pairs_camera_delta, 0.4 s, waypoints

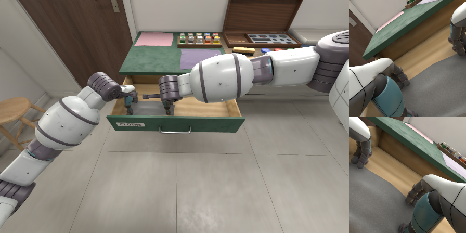R -34 -51 713, 0 62 78, 2 -78 62, 55, tips 21 21 153, 30 96 154, 6 97 154. L -233 -61 722, 0 62 79, -2 79 -62, 70, tips 22 -11 152, 30 -100 154, 6 -103 154. Base. Camera 1223, 0 -62 -79

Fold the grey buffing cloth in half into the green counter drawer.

R: position x=+0 y=+2 z=+3 rotation rx=-0.2 ry=+0.0 rz=+0.0 grip=-52 thumb thumb_x=+3 thumb_y=+37 thumb_z=-9 index index_x=-1 index_y=-23 index_z=-4 middle middle_x=+0 middle_y=-12 middle_z=-2 | L: position x=+0 y=+2 z=+3 rotation rx=-0.2 ry=+0.0 rz=+0.0 grip=-61 thumb thumb_x=+3 thumb_y=-45 thumb_z=-8 index index_x=+0 index_y=+25 index_z=-4 middle middle_x=+0 middle_y=+13 middle_z=-2 | base forward=+0 left=+0 turn_left=+0.0
